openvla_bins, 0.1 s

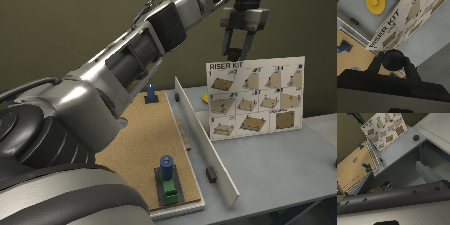R 362 149 -34, 0 -4 100, 96 27 1, 110. L 207 -186 491, 1 78 62, 64 47 -60, 52. Base. Head 50 38. Camera 1233, 0 -79 -62

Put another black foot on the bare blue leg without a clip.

128 128 128 128 128 128 255 129 128 128 128 128 128 98 128 128 129 128 128
